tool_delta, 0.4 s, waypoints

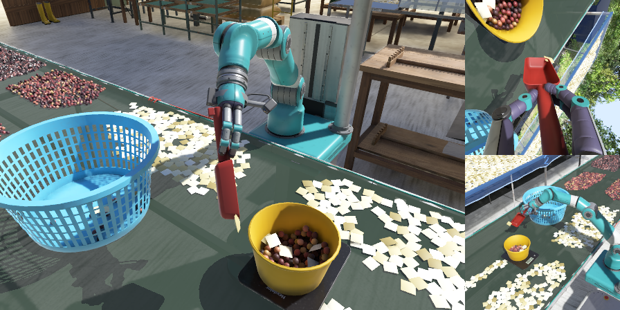R -17 334 519, -9 65 -76, 24 -72 -65, 11, tips 0 -13 121, 10 10 122, -10 15 122. Camera 608, -1 55 83, 100 2 0

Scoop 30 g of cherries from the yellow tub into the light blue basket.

R605516520513513448489t500518491i500495498m500476487
